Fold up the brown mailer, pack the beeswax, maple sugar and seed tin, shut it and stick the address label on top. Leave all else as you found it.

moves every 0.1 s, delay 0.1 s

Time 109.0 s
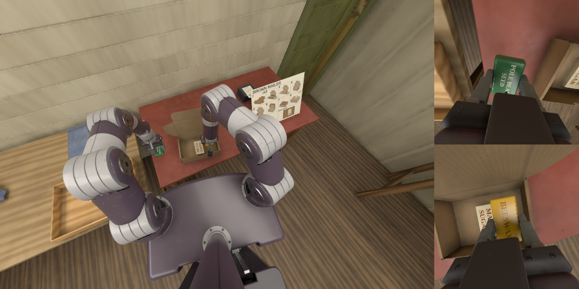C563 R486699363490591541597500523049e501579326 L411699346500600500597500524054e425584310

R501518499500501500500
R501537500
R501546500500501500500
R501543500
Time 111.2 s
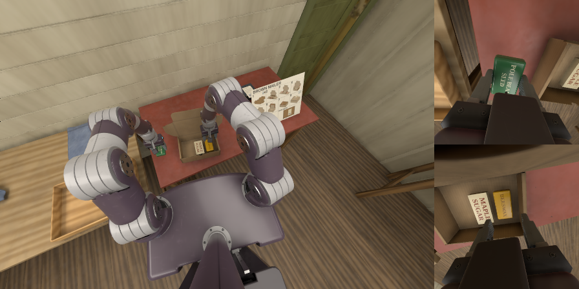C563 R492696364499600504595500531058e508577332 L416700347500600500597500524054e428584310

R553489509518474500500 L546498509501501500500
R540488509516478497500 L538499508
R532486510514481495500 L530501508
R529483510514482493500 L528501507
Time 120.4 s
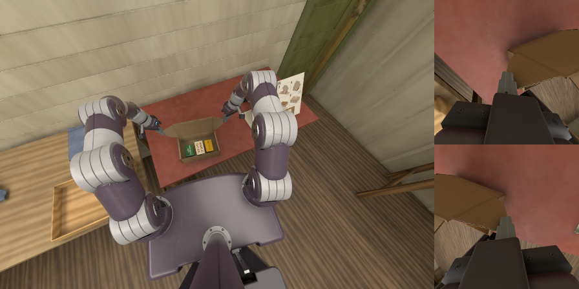C563 R512683386468595494573529562000e533578342 L420683365532594509593471477000e420580315

R484501479498498510500 L524501489502501490500
R481500484500493511535 L523500494505507491535
R483500495506482512500 L516501503511519492500e497507503
R488502508514470514540e501509503 L508503512518530494540e492516508
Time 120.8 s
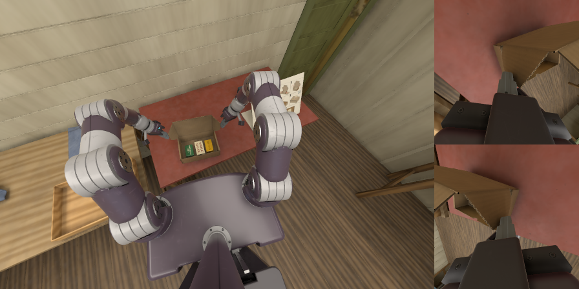C563 R506684377457590491567539563002e534578340 L428684360543590511588461474006e420579312

R487502516520462514529 L504502520524538496528
R483501519523459514512 L506500525527541498509
R482496512525459512500 L511496519528541501500
R483491501527460510486 L515491509528540503486
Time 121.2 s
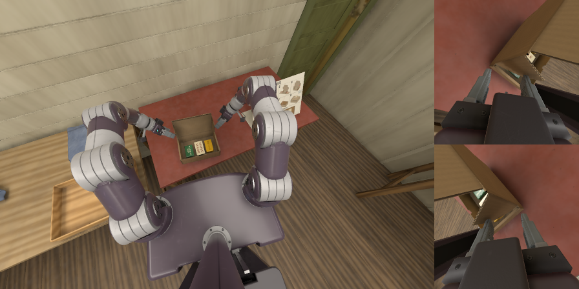C563 R499684383445583487511523597054e533586343 L432684368555583512553477418054e419587316

R483491495521472506500 L517491504521528504500
R483495495511488503474 L516495504511512502474
R486498501504497501500 L512498508505502501500
R488500508502500501487 L508501512503500500492
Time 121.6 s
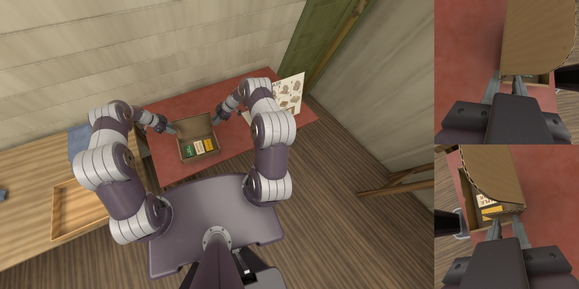C563 R494682383444582488478499597013e531584342 L437681371556582514523501403017e422586316

R493500508 L503500511501499500492
L501499504500499500495
hold
R500499499501501500540 L501499498501500500540
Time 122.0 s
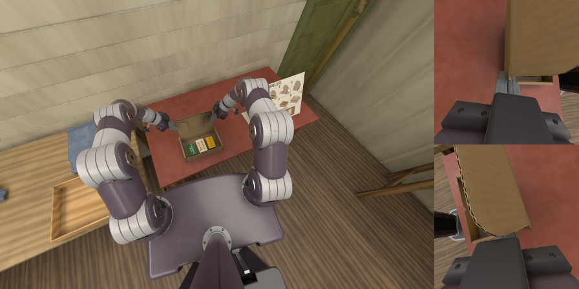C563 R490682385443582489477497597000e529586342 L439682374556582516523503403005e423587317

R501499495501500500540 L501499494501500501540
R504500488500500500540 L502499488500500501540
R508499484500500500540 L500498482500500500535
R512496482500500500534 L498496478
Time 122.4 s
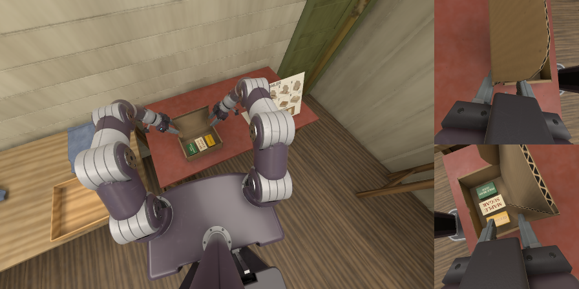C563 R491682384443582490478496597045e530585341 L439682372555582516523504403053e424586316

R519489488 L488490480
R528481498500500500514 L476483485499500500490
R525475510504502494500 L477494485498500502500
R515472519510504485500 L488517481497500505500
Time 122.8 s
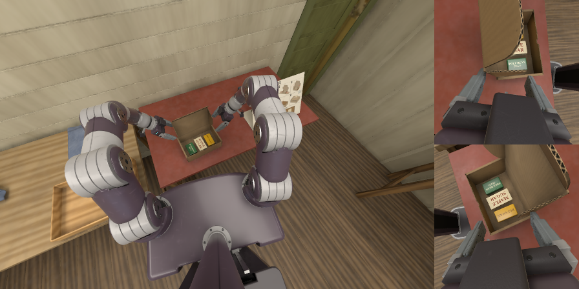C563 R499678380443582491478496597094e534579339 L434678365555582516523504403079e421581312

R506470523514505479500 L498532479497500507500
R504468524516506478500 L502537480497500507500
R498460525514505482500 L505538482497500508500
R489451526511503488500 L507538485496500508500
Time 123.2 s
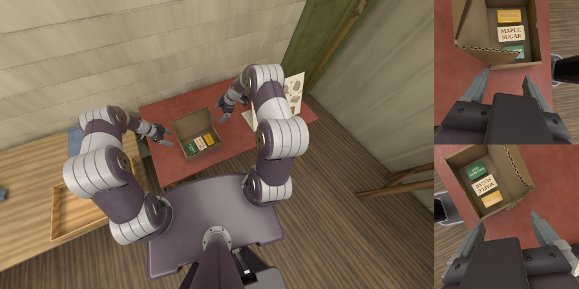C563 R504666389466593510482483597094e530566331 L432689357548587513523502403070e420584311

R473454519509501491500 L506527490497500506500
R458466507508501492500 L503511496
R447479494508501493500
R442489484508501494500
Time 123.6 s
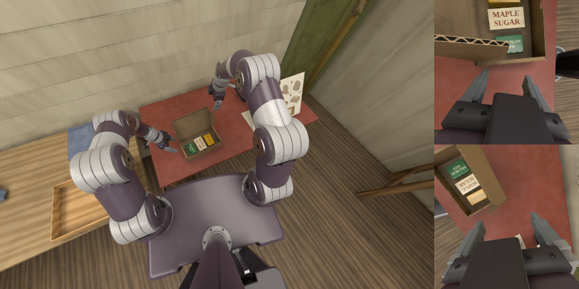C563 R490647396482595525482472594094e518556324 L434700353541591509523500403070e422589313

R441495480508501494500
R442497480508501494500
R459498486505500496500
R483499494502500498500
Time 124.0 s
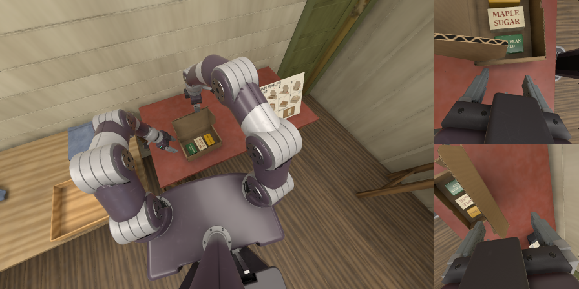C563 R468645390490593535480464591094e507557320 L434700353541591510523500403070e423589313

R498499499
hold
hold
hold
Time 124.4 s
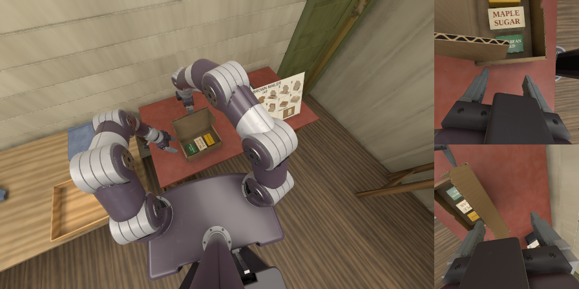C563 R463645389492593536479463590094e504558318 L434700353541591510523500403070e423589313

hold
hold
hold
R522496502499499502500
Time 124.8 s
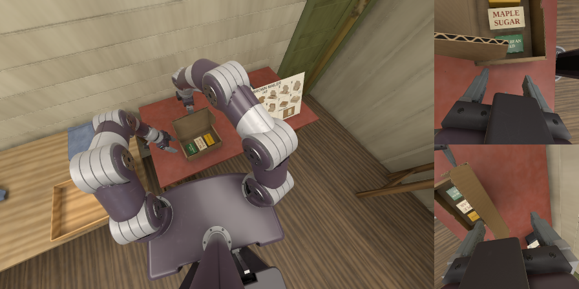C563 R463645389492593536479463590094e505558319 L434700353541591510523500403070e423589313

R542493505497499504500 L500499499
R551494507494498508500 L501499499
R551497507491497512500
R551501507489496514500
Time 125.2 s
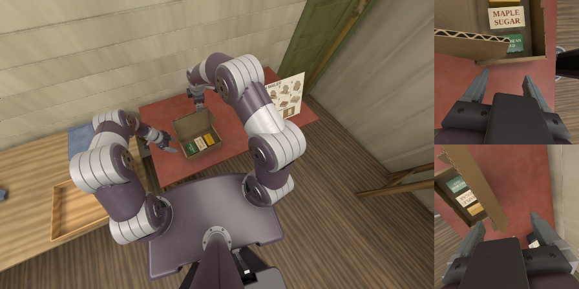C563 R479644391483594530480467592094e517553321 L434700353541591510523500403070e423590313

R549505506489495514460
R546512504490495514460
R542521502490496513460
R533531498490496513482
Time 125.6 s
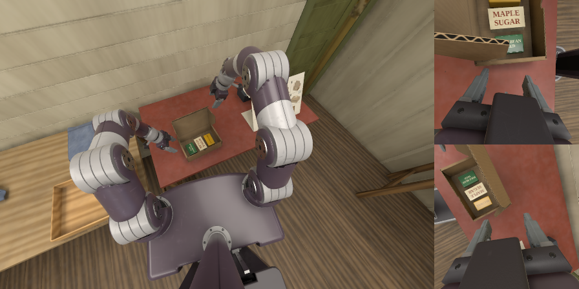C563 R497646393465592516480476595054e528556326 L434700353541591510523500403070e423590313

R522539495490496513500
R512541493491496512500
R505538492493497511500
R501533492494498509500
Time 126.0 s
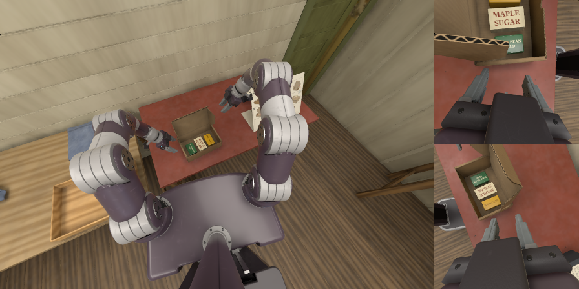C563 R508664391446584498478487597036e539573339 L433700353541591510523500403070e422589313

R500527493495498506500
R500522494497499504500
R500520495498499503500
R500519496498499503500
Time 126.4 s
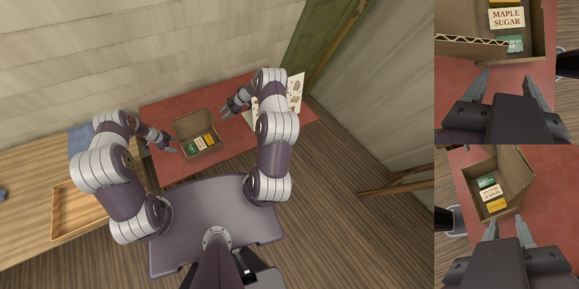C563 R508674389439579492476492597036e541579345 L433700353541591510523500403070e423589313

R500515495498500503500
R500507496
hold
Re501498506
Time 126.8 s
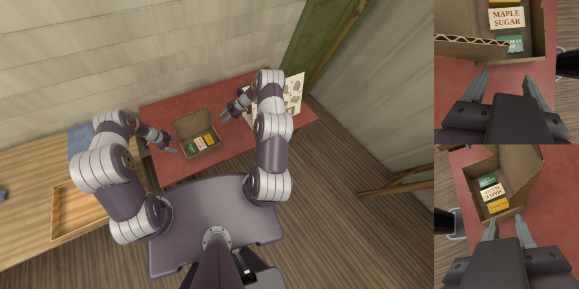C563 R508681387436576489476493597036e542583349 L433700353541591510523500403070e422589312

R500499499
hold
hold
B501496504
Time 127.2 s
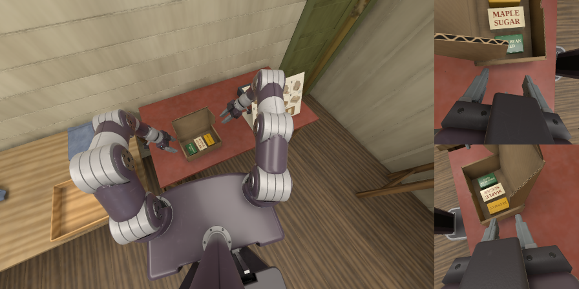C563 R508681388436576490476493597036e542583350 L434700353541591510523500403070e423589313

B504485516
B509470533
B513458547
B516450555
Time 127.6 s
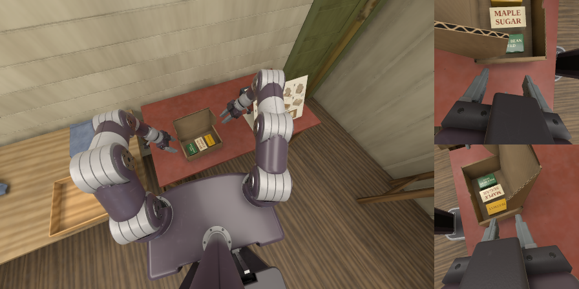C562 R509680389436577490476493597036e545583354 L435700354542590510523500403070e426590314

B517448557
B515452553
B512461543
B507475528
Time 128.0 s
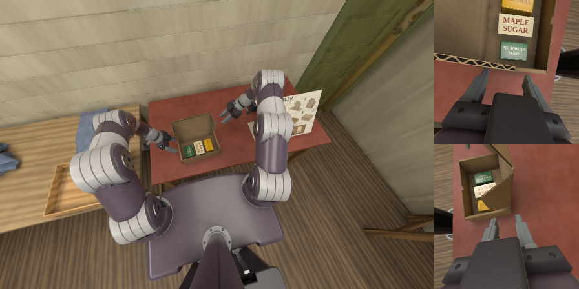C563 R507681387436576489476493597036e541583350 L433700353541591509523500403070e422589312

hold
hold
hold
hold
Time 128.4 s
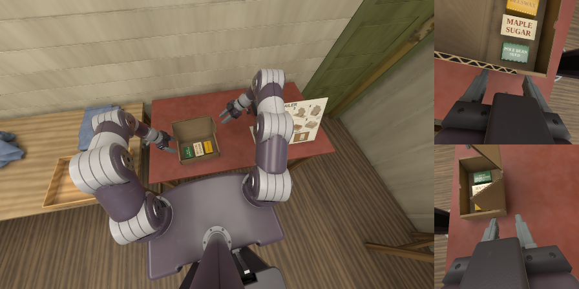C563 R507681387436576490476493597036e541583349 L433700353541591510523500403070e421589312

hold
hold
hold
hold
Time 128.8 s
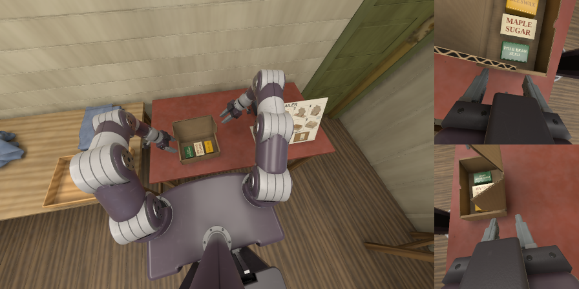C563 R508681388436576489476493597036e542583349 L433700353541591509523500403070e422589312

hold
hold
R492501492 L505509494
R483503486500501500500 L510518489
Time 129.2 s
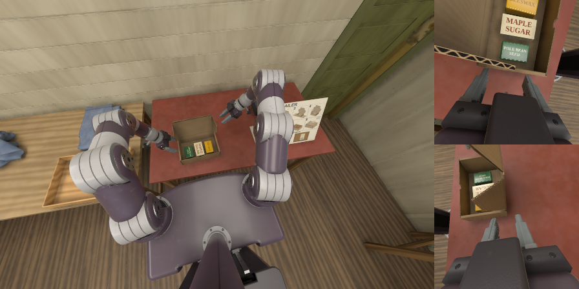C563 R508681388436576490476493597036e542583350 L434700353541591510523500403070e423589313

R477503487 L507518491
R474501491500500500496 L502512496
R474500492499500500500
R477499493498500499494 L500504498
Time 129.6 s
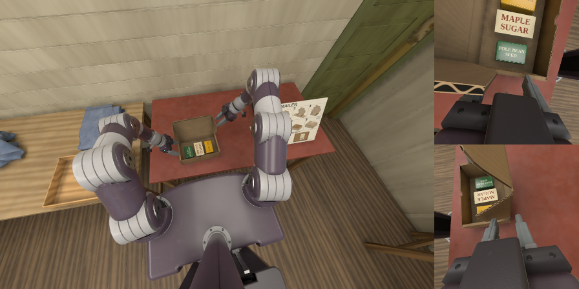C563 R499682384436576490477493597031e536581349 L436707351542590510523500403070e423594313

R480499496
R481500497498500500488
R486499500
R492499504499500500486
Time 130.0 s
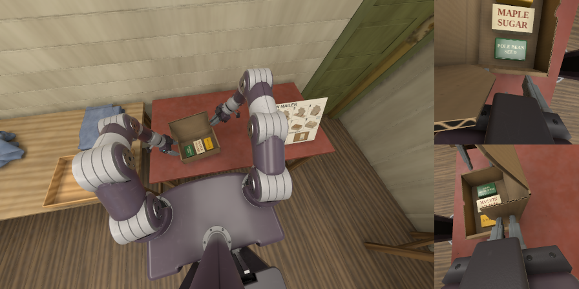C563 R491682382437577488477496597013e531581349 L436707351541590511524501403070e423594313

R496498503
hold
hold
R500500499500499501540
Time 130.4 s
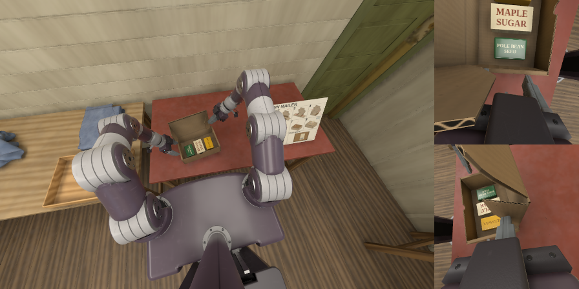C563 R489682383437577488477497597000e529582349 L436707351541590511524501403070e423594313

R501500495500499501540
R504499490500500500540
R507498486500500500540 L501503498
R510497485
